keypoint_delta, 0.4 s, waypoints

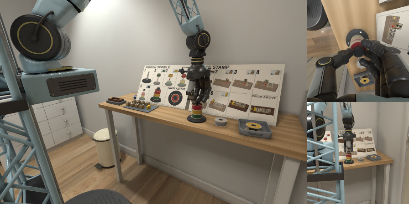R 211 231 729, 2 100 3, 77 -4 64, 26, tips 0 -23 176, 30 16 176, 0 26 178, -30 16 176. Base. Camera 347, -2 31 95, 100 6 0

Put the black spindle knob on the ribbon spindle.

R499501507508500526499501456t500509497i500500500m500490497r500500500 B500500500
